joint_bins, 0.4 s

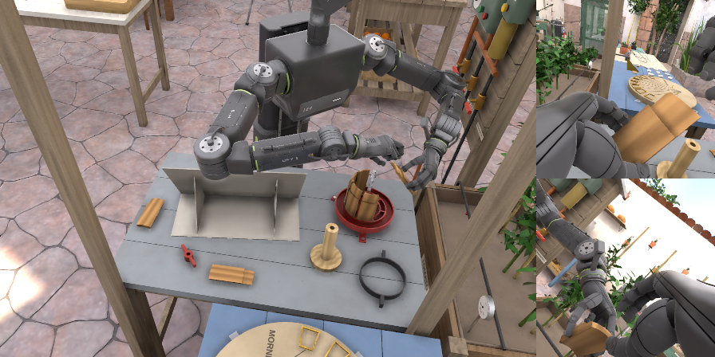R joints 74 56 -71 125 92 -25 -9, 454 -21 1111, 23 56 -80, 25 76 60, 29, tips 13 19 104, 20 60 105, 5 60 105, -8 33 56, -18 33 50. L joints 56 53 -63 115 86 -35 48, 480 43 1026, -24 -76 -60, -94 33 -4, 42, tips 14 -12 104, 20 -67 105, 5 -67 105, -9 -36 47, -19 -35 43. Torso joints 735. Base. Camera 1001 -757 1837, -61 39 -69, 51 86 3

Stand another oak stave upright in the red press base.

122 114 117 118 111 140 134 91 128 128 128 128 128 128 128 128 128 128 128 128 128 128 128 128 128 128 128 128 128 128 86 128 128 128 128 128 128 128 128 128 128 128 128 128 128 128 128 128 128 128
